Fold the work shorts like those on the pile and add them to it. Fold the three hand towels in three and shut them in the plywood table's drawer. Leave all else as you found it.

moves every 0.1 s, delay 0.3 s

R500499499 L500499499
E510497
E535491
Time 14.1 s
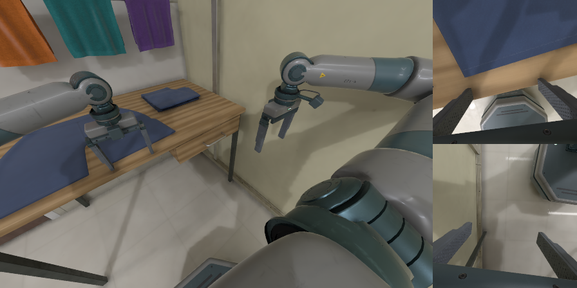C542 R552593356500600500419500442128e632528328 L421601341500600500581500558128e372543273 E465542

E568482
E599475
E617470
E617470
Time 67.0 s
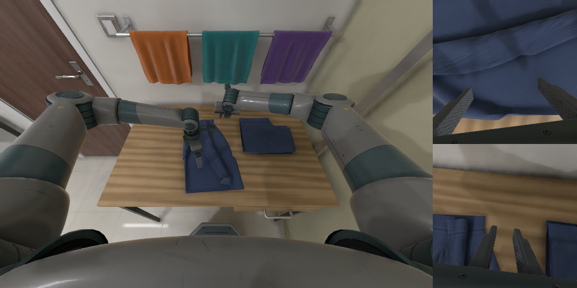C554 R511653412492586550600509500032e588576336 L474664350500600500531500405128e396571331 E500554

hold
Re497511498
Re498522494
Re498532490
Re496536488
R500499499e493537487
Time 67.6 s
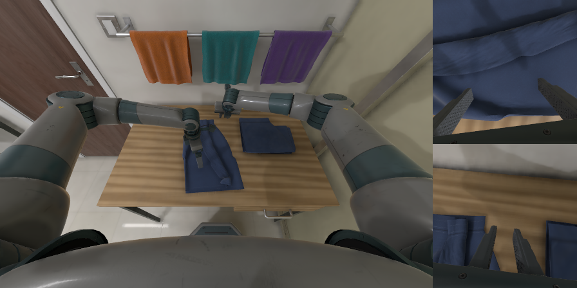C554 R511653412492586550600509500032e588577336 L475664350500600500531500405128e396571331 E500554

Re490537487
Re489535487
Re487535486
Re485534486
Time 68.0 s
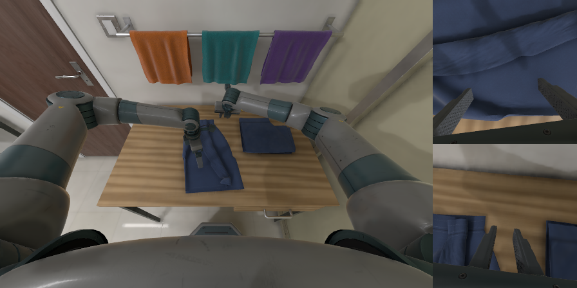C554 R511653412492586550600509500032e588588332 L475664350500600500531500405128e396571331 E500554

Re482533485
Re481531485
hold
hold
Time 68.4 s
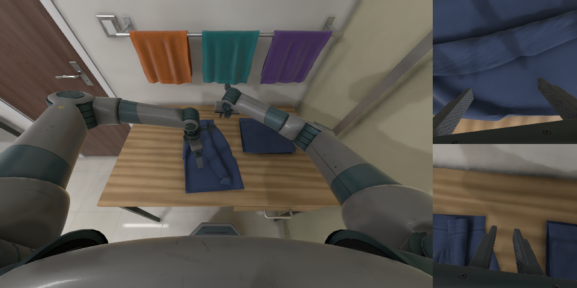C554 R511653412492586550600509500032e584600327 L475664350500600500531500405128e396571331 E500554

hold
hold
hold
hold
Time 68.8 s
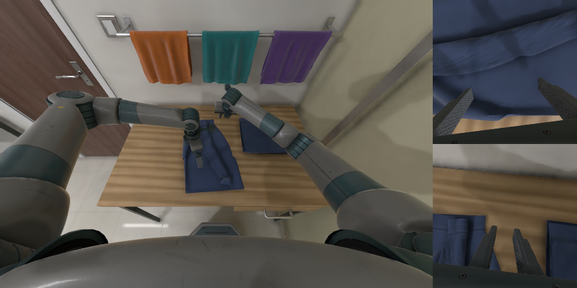C554 R511653412492586550600509500032e580608323 L475664350500600500531500405128e396571332 E500554

L499499499 B500501498
L498499499500499500500 B499502495
L497499499500498500500 B499504493
L496499498 B499504492
L495499498500498500500 B499505490
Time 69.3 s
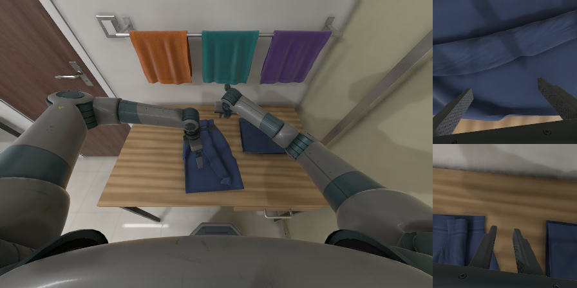C554 R511653412492586550600509500032e580608324 L474664350500600500531500405128e396571331 E500554

L495499498500497500500 B498506488
R501499499 L495499498500496500500 B498508487
L493499498500496500500 B498508485
L492499498500496500500 B498509484
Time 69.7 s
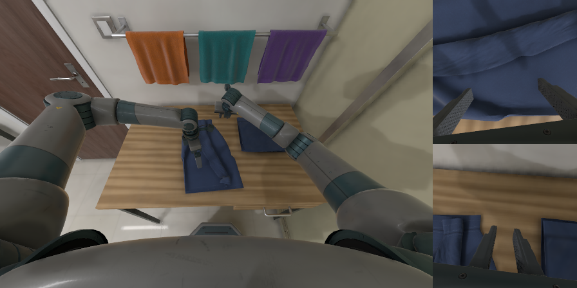C554 R511653412492586550600509500032e580608324 L473664349500600500533500406128e394571330 E500554

L492499498500496500500 B497509482
L492499498500496500500 B497510481
L491499497500495500500 B497511479
L490499497500495500500 B497511478
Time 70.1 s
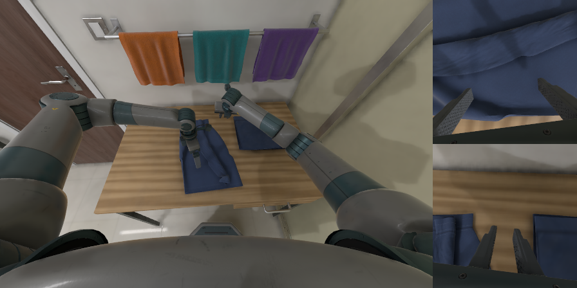C554 R511653412492586550600509500032e580608324 L471664349500600500537500407128e392571329 E500554

L489500497500494500500 B497512478
L490499497500494501500 B497512477
L490499497500494500500 B497512476
L489499497500494500500 B497512476
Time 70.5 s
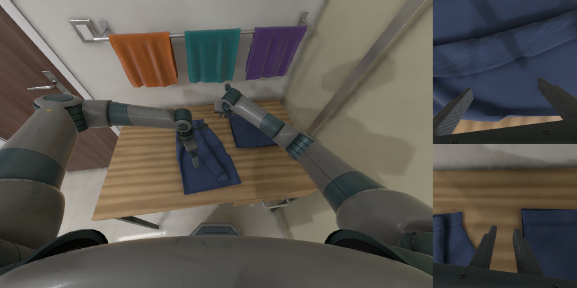C554 R511653412492586550600509500032e580608324 L467664348500600500543500410128e389571327 E500554

L489499496500494500500 B497513476
L489499496501494500500 B497513475
L489499495501495500500 B496513475
L490499495500494500500 B496513476
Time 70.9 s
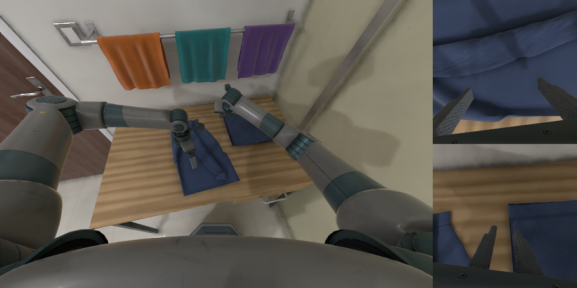C554 R511653412492586550600509500032e580608324 L464664348500600499549499413128e386571325 E500554

L491499495500494500500e494496497 B497513476
L490499495500494501500e494497497 B497512476
L490500496500495501500 B497512477
L491499495500495500500 B497512478
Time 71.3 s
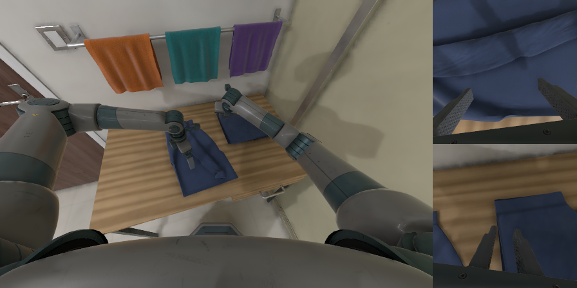C554 R511653412492586550600509500032e580608324 L460664346500600500555500417128e382571323 E500554

L492498495500495500500 B497511479
L491499495500495500500 B497510480
L492499495500495500500 B497510482
L493499495500496500500 B498510483
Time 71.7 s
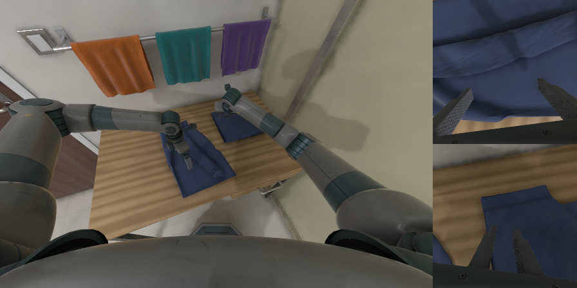C554 R511653412492586550600509500032e580608324 L456664345500600500561500421128e379570321 E500554

L494499496500496500500 B498509484
L494500496500497500500 B498507485
L495500496500497500500 B498506487
L497499496500497500500 B499506489
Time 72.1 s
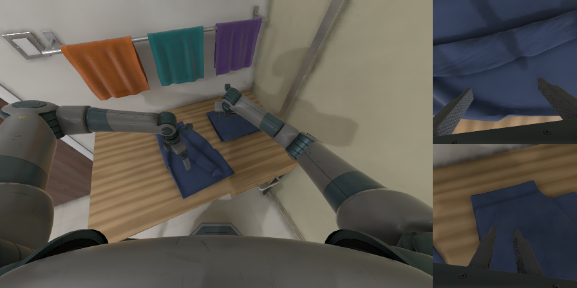C554 R511653412492586550600509500032e580608324 L454664344500600500565500424128e377570319 E500554

L498499497 B499505491
L497499498500498500500 B499504492
L498499498 B499503494
L499498498 B499502496
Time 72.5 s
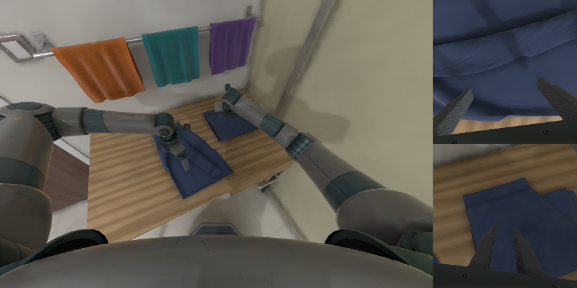C554 R511653412492586550600509500032e580608324 L452664343500600500568500427128e375571318 E500554

L500499498500499501500
hold
hold
L500499499500500500500
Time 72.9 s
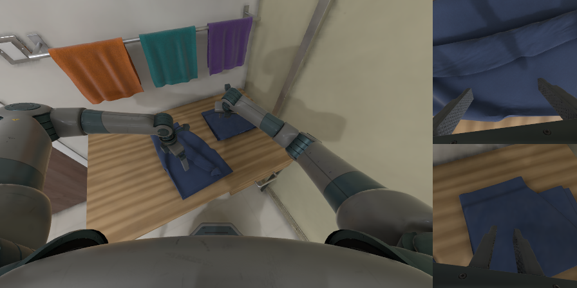C554 R511653412492586550600509500032e580608324 L451664342500600500569500428128e374571318 E500554

L500499499
hold
hold
hold
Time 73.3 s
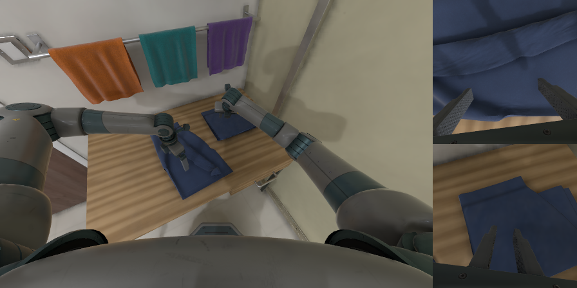C554 R511653412492586550600509500032e580608323 L451664342500600500569500428128e374571318 E500554

R506497498499493499503 L501500499
R511496497498485497504 L500501499
R515494497498479496500 L500502499
R516494496497478496500 L500502499
R516494496497478497500 L500502499
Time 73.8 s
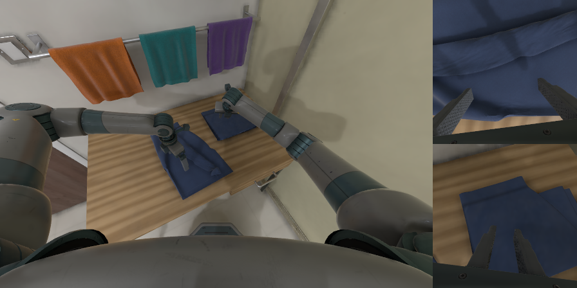C554 R512653412491586549600508504036e581608323 L451664342500600500569500428128e374571318 E500554

R516495496497478497505 L500502499
R516495496497478497500 L500502498
R516495496497478496500 L500502498
R516494495497478496500 L500502499
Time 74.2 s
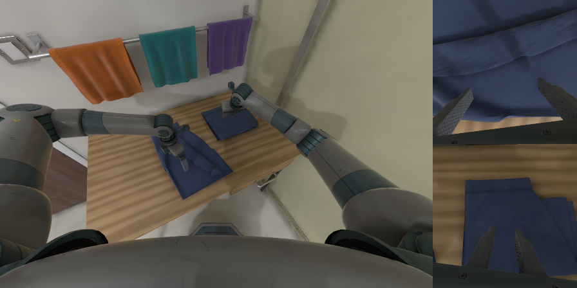C554 R517651411483589543595504530041e589603324 L450666342500600500569500428128e374571318 E500554

R516494496497478496504 L500503499
R516494495497478496500 L500503499
R516494496497478496500
R517494495497478496500 L500502499
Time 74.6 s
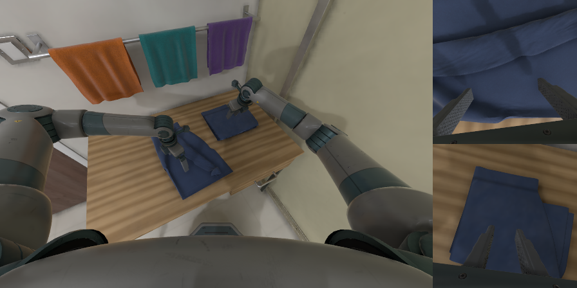C554 R522650410478591536586501551041e595598325 L450666342500600500569500428128e374572317 E500554

R517495495496478496505 L499502499
R517494495497478496500 L499503498500499500500
R517495495497478496500 L499502498
R516496494499479494500 L500503499
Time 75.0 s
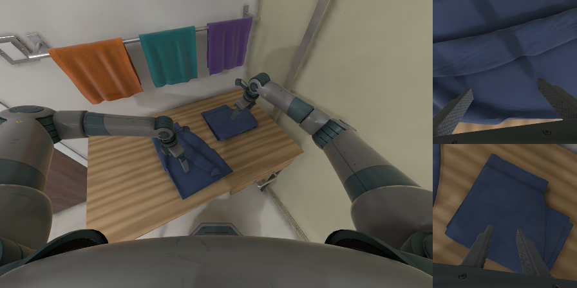C554 R528648409473593525567500574050e599593326 L450668342500600500569500428128e374572317 E500554

R514498494501480492503 L500502499
R512499493503482491500 L500503499
R512499494505482490500 L500502499
R512499494505482490500 L500503499
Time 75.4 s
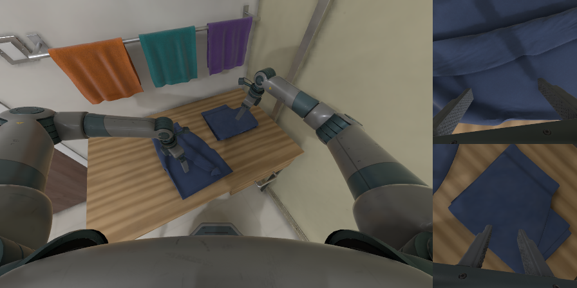C554 R534647407474595515545498589053e600589327 L450669342500600500570500429128e374573317 E500554

R512499494504482490503 L501502499
R512499494504482491500 L501503499
R512499494504482491500 L500503499
R512499494504482491500 L500503499
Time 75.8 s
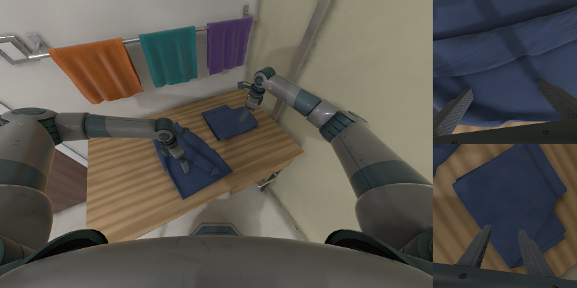C554 R538647405482597515524489597056e602586328 L450670342500600500570500429128e374574317 E500554

R512498494504482490504 L500502499
R512498494505483490500 L500502499
R511498495504483491500 L500502499
R508499496503488494500 L501502499
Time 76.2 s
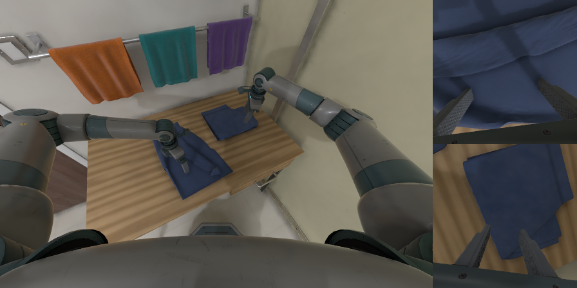C554 R541647404488598517504484599056e604584328 L450671342500600500570500429128e374575317 E500554

hold
hold
hold
hold
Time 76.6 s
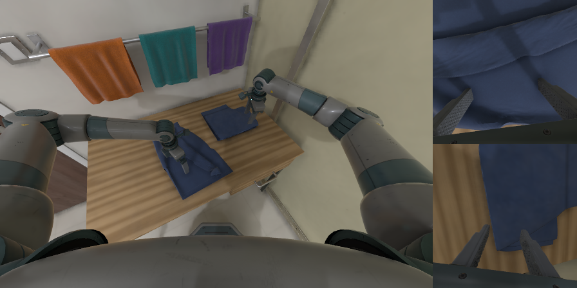C554 R545647403495598520482479596060e607582327 L450672342500600500570500429128e374575317 E500554

L502499501
L504497503
L508497507
L513498511
L516499514
L516499515
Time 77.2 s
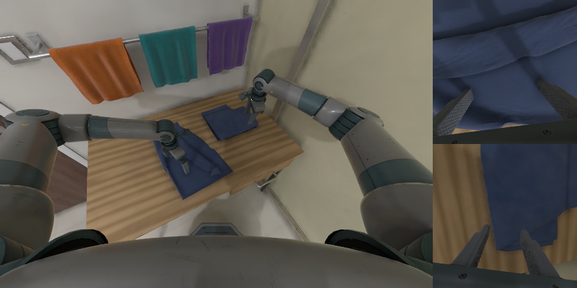C554 R545647403496598520481479596060e607582327 L450672342500600500570500429128e375575317 E500554

L517499515
L516499515
L517499515
L516499515
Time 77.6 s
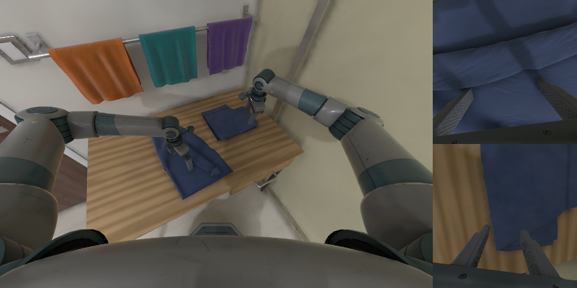C554 R545647403496598520481479596060e607582327 L455672347500600499570500429128e380576321 E500554

L516499515
L516499515e519500511
L517499515e519499511
L516499515e520499511
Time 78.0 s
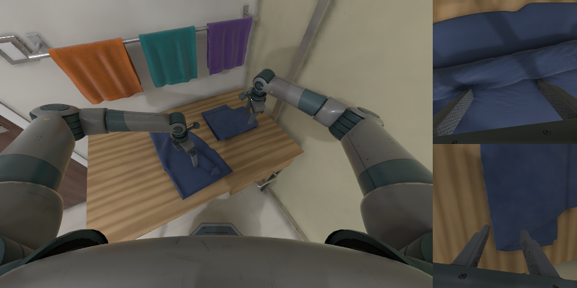C554 R545647402496598520481479596060e607582327 L461672352500600499570500429128e386576324 E500554

L516499515
L515499514
L511499509
hold
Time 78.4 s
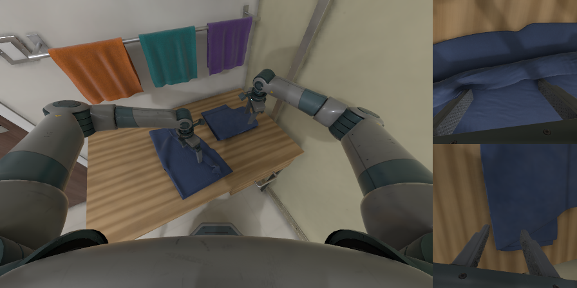C554 R545647402496598520481479596060e607582327 L466672358500600499570500429128e392576328 E500554

hold
hold
hold
hold
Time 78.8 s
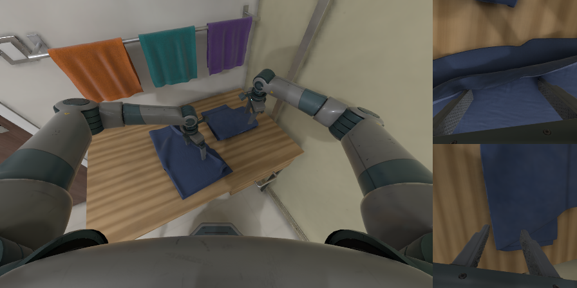C554 R545647402496598520481479596060e607582327 L470672362500600499570500429128e396576330 E500554

L499500499
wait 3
R494499496500499500500 L496492497
R489499493499498500500 L493485495
R485499490499497500500 L491479493
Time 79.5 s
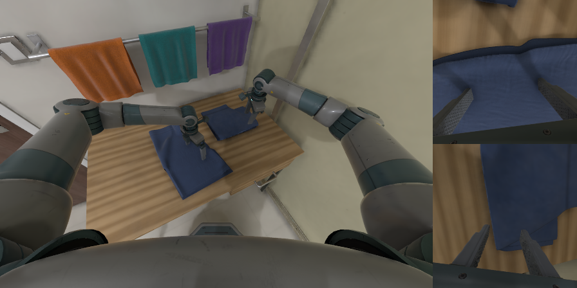C554 R545647402496598520481479596060e607582327 L470672362500600500570500429128e396576330 E500554

R483499488498497499503 L490478492500501500492
R474500483498496499500 L485480489500502500500
R463501478497494499500 L480484486500504500493
R455503473496493499500 L475487483500505500500
